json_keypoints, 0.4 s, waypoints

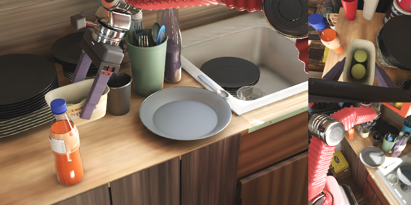R 598 378 1022, 2 47 -88, 100 -4 1, 85. Camera -291 634 1642, 73 -37 -57, -47 -88 -3
{"arm": {"points": [595.5, 321.7, 1128.2, 545.9, 380.0, 1021.9, 650.7, 376.1, 1022.7]}}

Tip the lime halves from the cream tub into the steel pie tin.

{"arm": {"points": [563.5, 266.8, 1158.9, 520.4, 297.0, 1040.9, 616.2, 295.2, 1044.3]}}
